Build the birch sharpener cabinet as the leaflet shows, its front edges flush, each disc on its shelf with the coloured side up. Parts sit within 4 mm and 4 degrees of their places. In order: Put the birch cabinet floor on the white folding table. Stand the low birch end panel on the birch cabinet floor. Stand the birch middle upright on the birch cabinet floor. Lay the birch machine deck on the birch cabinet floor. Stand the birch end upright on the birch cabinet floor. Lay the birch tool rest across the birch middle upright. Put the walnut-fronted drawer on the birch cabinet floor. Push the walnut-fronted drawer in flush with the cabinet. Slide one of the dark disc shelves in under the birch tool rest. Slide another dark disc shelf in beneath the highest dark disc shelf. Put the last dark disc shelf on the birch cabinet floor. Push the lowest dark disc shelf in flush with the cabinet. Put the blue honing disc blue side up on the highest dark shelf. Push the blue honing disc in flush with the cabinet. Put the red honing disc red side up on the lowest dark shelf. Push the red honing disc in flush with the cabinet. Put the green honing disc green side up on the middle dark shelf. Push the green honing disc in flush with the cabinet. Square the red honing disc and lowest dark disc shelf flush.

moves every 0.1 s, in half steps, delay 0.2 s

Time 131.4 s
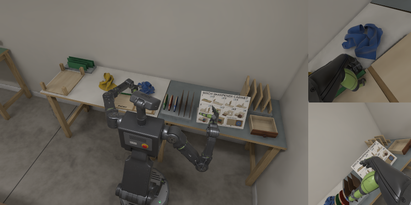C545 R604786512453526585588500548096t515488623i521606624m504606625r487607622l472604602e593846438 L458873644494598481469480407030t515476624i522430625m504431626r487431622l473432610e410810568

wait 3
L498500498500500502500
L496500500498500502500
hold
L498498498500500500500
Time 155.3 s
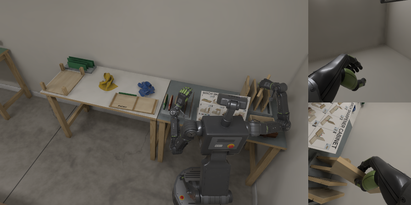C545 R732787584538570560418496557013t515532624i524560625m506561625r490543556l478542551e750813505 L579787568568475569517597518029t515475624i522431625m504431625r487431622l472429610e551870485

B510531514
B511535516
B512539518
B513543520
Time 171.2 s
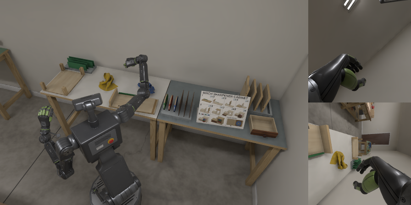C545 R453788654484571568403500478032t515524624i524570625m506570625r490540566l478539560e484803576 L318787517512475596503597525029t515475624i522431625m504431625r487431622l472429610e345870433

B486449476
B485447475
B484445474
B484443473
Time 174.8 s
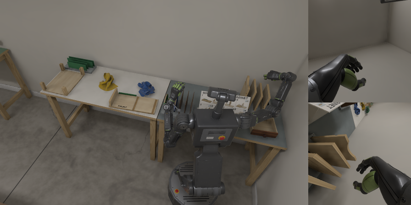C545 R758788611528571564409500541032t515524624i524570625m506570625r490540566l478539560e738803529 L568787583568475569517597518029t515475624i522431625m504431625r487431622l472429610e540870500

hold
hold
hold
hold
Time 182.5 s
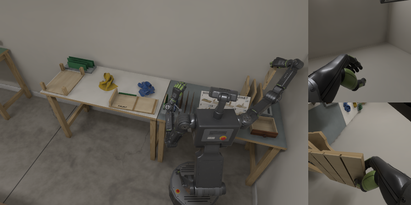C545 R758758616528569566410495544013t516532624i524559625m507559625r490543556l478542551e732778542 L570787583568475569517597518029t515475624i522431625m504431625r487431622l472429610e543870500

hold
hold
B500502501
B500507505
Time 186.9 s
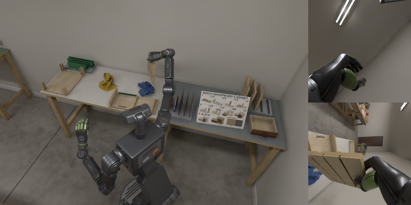C545 R498760634478570568403494475012t515532624i524559625m506560625r490543556l478542551e535782564 L388787485504475597500597525029t515475624i522431625m504431625r487431622l472429610e424870405

R441576463500524510500
R449584467498522508500e520588484
R451588471498518508500e514584480
R453590473500516508500
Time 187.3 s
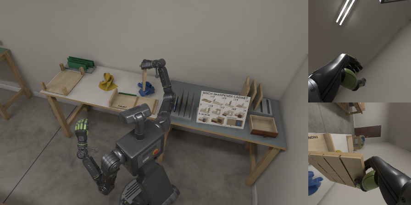C545 R484777627487569571401488494012t515532624i524559625m506560625r490543556l478542551e539803563 L388787485504475597500597525029t515475624i522431625m504431625r487431622l472429610e424870405

R455592475500516506500
R460594477500516504500
R464592477500514506500
R464592477498514506500
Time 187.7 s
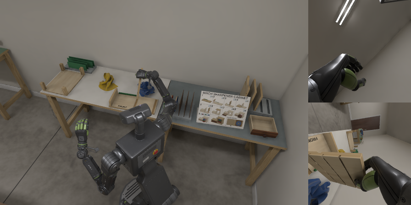C545 R474799622493569572402483507012t515532624i524559625m506560625r490543556l478542551e542820558 L388787485504475597500597525029t515475624i522431625m504431625r487431622l472429610e424870405

R466586479498514504500
R474566483500510504500
R482544486500508502500
R492520492
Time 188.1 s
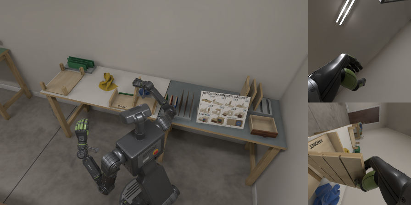C545 R466821618499570572404480518012t515532624i524559625m506560625r490543556l478542551e541837550 L388787485504475597500597525029t515475624i522431625m504431625r487431622l472429610e424870405

hold
R500494496
hold
R500496496
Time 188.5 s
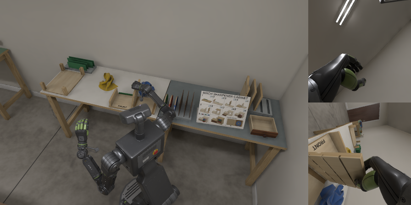C545 R465824618500570572404480520012t515532624i524559625m506560625r490543556l478542551e540839549 L388787485504475597500597525029t515475624i522431625m504431625r487431622l472429610e424870405

R506506496t502524491
R510516498500502502500
R508518498
R506516496
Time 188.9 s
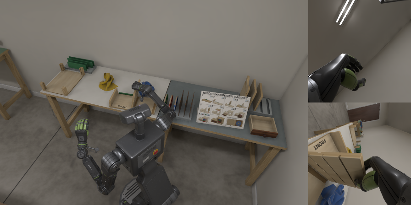C545 R466826618500570571404480520012t515532624i524559625m506560625r490543556l478542551e541839548 L388787485504475597500597525029t515475624i522431625m504431625r487431622l472429610e424870405

R510508494500500500500
R514500492e518496496
R518496492
R516496492
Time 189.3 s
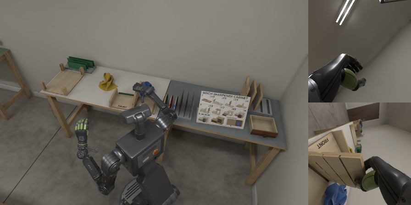C545 R468830618500570571405479521012t515532624i524559625m506560625r490543556l478542551e543841546 L388787485504475597500597525029t515475624i522431625m504431625r487431622l472429610e424870405

R506496494500500496500
R496496498498500490500
R490496500498500490500
R488496498498500490500
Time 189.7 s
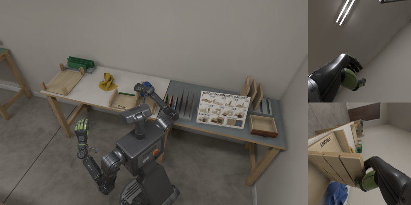C545 R470830617502571571404481521012t515532624i524559625m506559625r490543556l478542551e546841545 L388787485504475597500597525029t515475624i522431625m504431625r487431622l472429610e424870405

R490496496498500490500
R488496496498500490500
R488496498498500490500
R488498498498500490500
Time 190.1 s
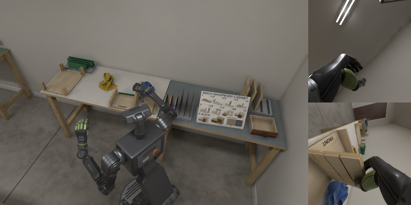C545 R468831617507571570403489521012t516532624i524559625m506559625r490543556l478542551e543838548 L388787485504475597500597525029t515475624i522431625m504431625r487431622l472429610e424870405

R484498500498500490500
R478500500498500490500
R474500501498500492500
R476500500498500492500
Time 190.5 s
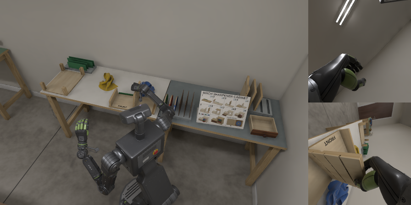C545 R465831618513572568402497521012t516532624i524559625m506559625r490543556l478542551e538836551 L388787485504475597500597525029t515475624i522431625m504431625r487431622l472429610e424870405

R486498500
R496498498
hold
hold
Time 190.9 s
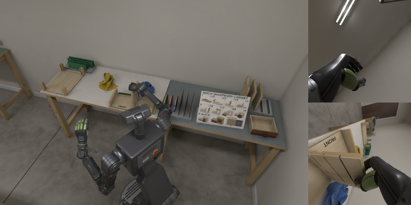C545 R461831619516572568402501521012t515532624i524559625m506559625r490543556l478542551e532835553 L388787485504475597500597525029t515475624i522431625m504431625r487431622l472429610e424870405

R500500498t502518494i498491497m500491496
Rt501506498i499497499m500497499
Rt500499500i500501500m500501500
Rt500497500i500503500m500503500
Rt500496500i500505500m500505500
Rt500488500i500514500m500513500r500498503l500498504
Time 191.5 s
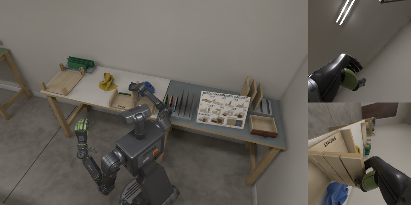C545 R461831619516572568402501521015t515530624i524560626m506560625r490543556l478542551e532835553 L388787485504475597500597525029t515475624i522431625m504431625r487431622l472429610e424870405

Rt500490500i500512500m500511500r500497504l500499503
Rt500494500i500508500r500499505l501498506
Rt500499500i500502500r500499503l501499503
Rt500501500l500500503
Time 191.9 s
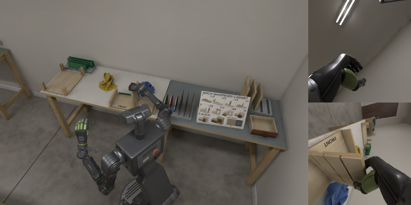C545 R461832619516572568402501521036t515521624i524572626m506571625r490541559l478540553e532835553 L388787485504475597500597525029t515475624i522431625m504431625r487431622l472429610e424870405

Rr500500502l500500502
Rr500500502
Rr500500502l500500502
Rr500500502
Rr500500502l501500501
Rr500500502
hold
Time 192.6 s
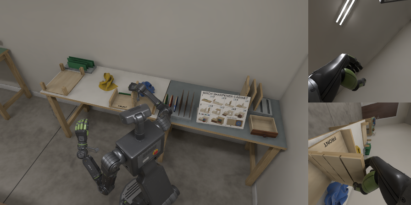C545 R461831619516572568402501521038t515520624i524574626m506573625r490540565l478540559e532835553 L388787485504475597500597525029t515475624i522431625m504431625r487431622l472429610e424870405

hold
R502496500
hold
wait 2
R498478486t500503500i500498500m500499500 L490488486
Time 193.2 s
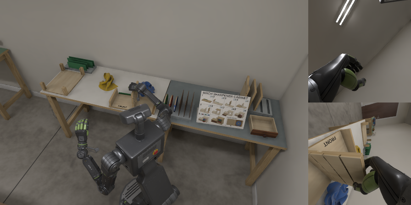C545 R461831619516572568402501521038t515520624i524574626m506573625r490540566l479540559e532835553 L388787485504475597500597525029t515475624i522431625m504431625r487431622l472429610e424870405

R496458476t501511498i499494499m500495499r500500498l500500499 L477478474
R491438466502500500500t500504500i500497500m500498500r500499500l500499500 L465466463
R487426462504500500500t501512498i499493499m500494499r500500498l500500498 L455456453
R477420470504492502500t500496501i500501500m500500501r500500501l500500501 L449450445
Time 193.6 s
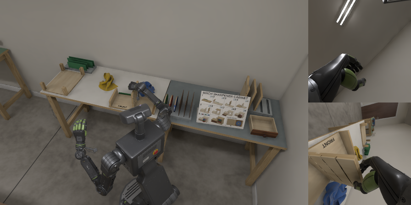C545 R460826616516572568402501521029t515526623i523570625m506571625r490540565l479540559e531834554 L385784482504475597500597525029t515475624i522431625m504431625r487431622l472429610e421870404

R470418483502480506500 L447450445
R474416497502472508500 L451450449502498498500e450474481
R486414506502468508500 L457454453e458476485
R506412512502466508500 L467464463
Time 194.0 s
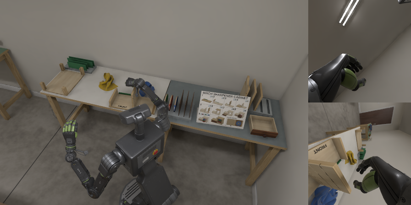C545 R454806612504570571400497508031t515524624i523570625m506570626r490540566l479539560e524825559 L372772469503475597501597525029t515475624i522431625m504431625r487431622l472429610e405862396

R526410517504464508500 L477474474
R536418521504464508500 L490484486
R539428525500466512500
R529442527496470516500
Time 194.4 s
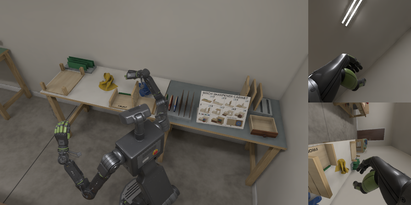C545 R456789615483568571402492485032t515524624i523570625m506570626r490540566l479539560e523817562 L366767464503474597501597526029t515475624i522431625m504431625r487431622l472429610e400859394

R517454528494472520500
R500462524490476522500
R490468520488482522500
R488474514490486518500
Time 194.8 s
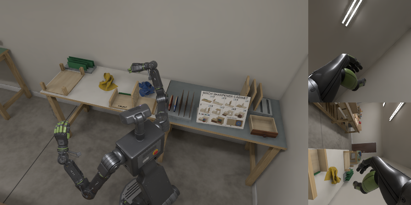C545 R460777620459567562410478463032t515524624i523570625m506570626r490540566l479539560e523809564 L366767464503474597501597526029t515475624i522431625m504431625r487431622l472429610e400859393

R488482508492492514500
R494490504496496508500 L502498496
hold
hold
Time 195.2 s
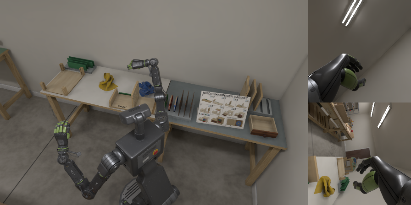C545 R456772624445565552417464457032t515524624i523570625m506570626r490540566l479539560e518803565 L366767464503474597501597526029t515475624i522431625m504431625r487431622l472429610e400859393

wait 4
R502498498
hold
hold
hold
B500499498
B500494494
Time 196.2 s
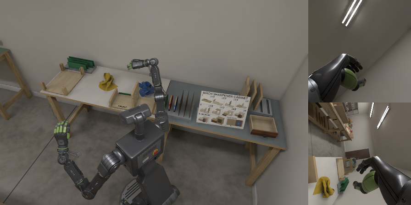C545 R456772624445565552417464457032t515524624i523570625m506570626r490540566l479539560e518803565 L366767464503474597501597526029t515475624i522431625m504431625r487431622l472429610e400859393

B501487487
B501481479
B501475472
B501468466
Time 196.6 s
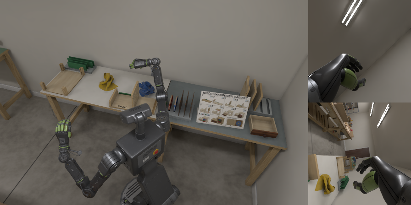C545 R466772627447565555415464460032t515524624i523570625m506570626r490540566l479539560e527803568 L369767471507474596502597526029t515475624i522431625m504431625r487431622l472429610e401859400

B501462460
B501458454
B501453449
B501448445
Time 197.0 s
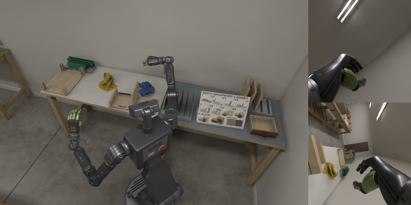C545 R495772639453565560412464469032t515524624i523570625m506570626r490540566l479539560e545803572 L383767493516474595505597525029t515475624i522431625m504431625r487431622l472429610e406859415

B501445440
B500442437
B500439434
B500437432
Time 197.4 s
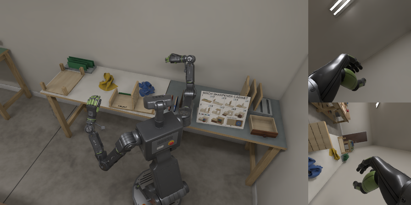C545 R546772650464565567408464485032t515524624i523570625m506570626r490540566l479539560e582803575 L411767526533474591509597524029t515475624i522431625m504431625r487431622l472429610e419859445

R504498496 B500436430
B500436430
B500436430
B500437431
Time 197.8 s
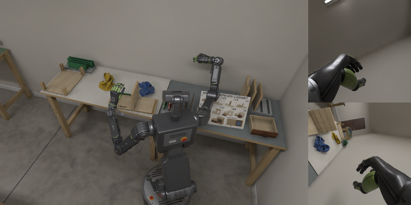C545 R610772652478565573407464504032t515524624i523570625m506570626r490540566l479539560e629803571 L452767558551474582514597522029t515475624i522431625m504431625r487431622l472429610e442859477

B500438433
B501440435
B501443439
B501447443
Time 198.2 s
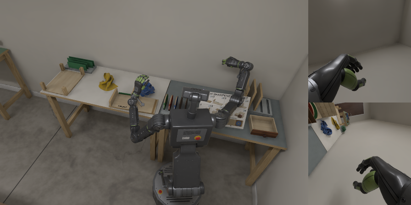C545 R672772639494565576410464524032t515524624i523570625m506570626r490540566l479539560e674803557 L498767582567474570518597518029t515475624i522431625m504431625r487431622l472429610e472859504

B500450446
B501455451
B501460457
B501466463
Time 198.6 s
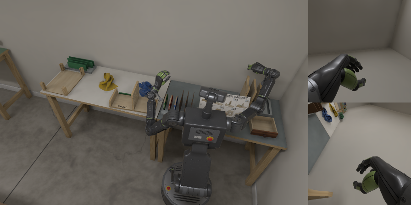C545 R721773620507565576415464539032t515524624i523570625m506570626r490540566l479539560e709803537 L540767593578474557521597515029t515475624i522431625m504431625r487431622l472429610e501859522

B501471469
B501478475
B501484482
B501490490
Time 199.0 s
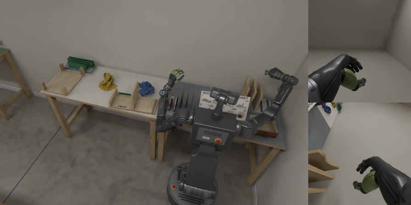C545 R750772603515565575420464548032t515524624i523570625m506570626r490540566l479539560e731803521 L566766597584474548522597513029t515475624i522431625m504431625r487431622l472429610e522859530

hold
hold
hold
hold
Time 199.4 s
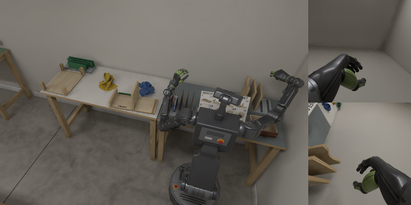C545 R756773599517565574421464550032t515524624i523570625m506570626r490540566l479539560e737803516 L573766597585474546523597512029t515475624i522431625m504431625r487431622l472429610e529859533

hold
L502498496
hold
hold
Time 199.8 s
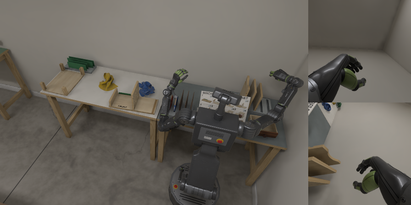C545 R756772599518565574421464550032t515524624i523570625m506570626r490540566l479539560e737803516 L572767597585474546523597512029t515475624i522431625m504431625r487431622l472429610e528859533

hold
R488516506498498496500
R478536514496494492500
R469558527494488486500
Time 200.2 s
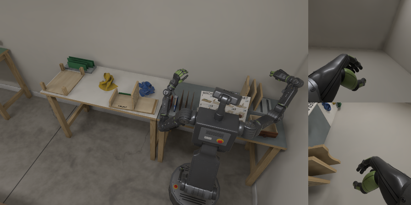C545 R756773599518565574421464550032t515524624i523570625m506570626r490540566l479539560e737803516 L572767597585474546523597512029t515475624i522431625m504431625r487431622l472429610e528859533

R461574533490482480500
R457580537488478476500
R455580535487478474500
R457580535487480474500
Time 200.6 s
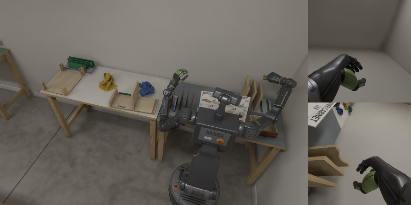C545 R749787606518567572413477543032t515524624i523570625m506570626r490540566l479539560e735809517 L572767597585474546523597512029t515475624i522431625m504431625r487431622l472429610e528859533

R459576533490482478500e476522522
R467562527492486484500
R476540518496492490500
R488520506498496496500
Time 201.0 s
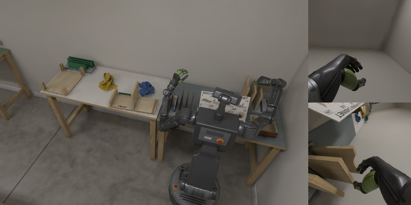C545 R739806614520570569404498529032t515524624i523570625m506570626r490540566l479539560e730815522 L572767597585474546523597512029t515475624i522431625m504431625r487431622l472429610e529859532

hold
hold
R500496498
R500500500
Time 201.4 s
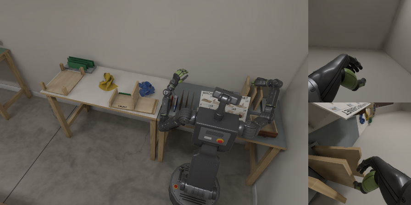C545 R737809615520570568404500528032t515524624i523570625m506570626r490540566l479539560e729816522 L572767597585474546523597512029t515475624i522431625m504431625r487431622l472429610e529859532

R502514506
R504530514
R506540520
R506546520
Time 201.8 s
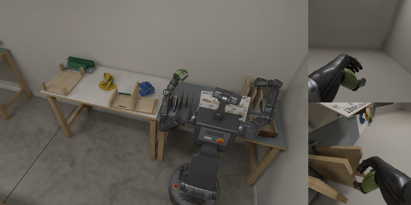C545 R738812617520570568404500528032t515524624i523570625m506570626r490540566l479539560e729816523 L572767597585474546523597512029t515475624i522431625m504431625r487431622l472429610e529859532

R506542516
R504532512500500498500
R502514506
hold
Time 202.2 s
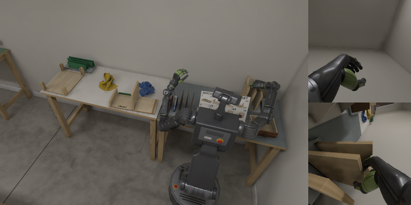C545 R740821621520570568404500528032t515524624i523570625m506570626r490540566l479539560e727818524 L572767597585474546523597512029t515475624i522431625m504431625r487431622l472429610e529859532

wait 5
R498496498
hold
hold
hold
Rt500505500i500496500m500494500
hold
Rt500505500i500496500m500494499
